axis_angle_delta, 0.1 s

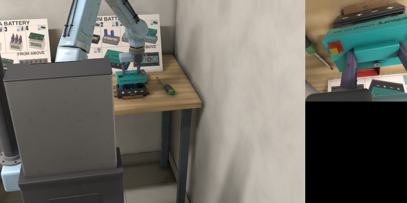R 453 -287 121, 1 0 -100, -2 100 0, 55. Camera -1031 -73 835, 85 -16 -50, -18 -98 1

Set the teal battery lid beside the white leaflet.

position: 0.9 1.7 1.0; rotation: 0.85 0.45 -0.28 0.1; gripper: 3.9
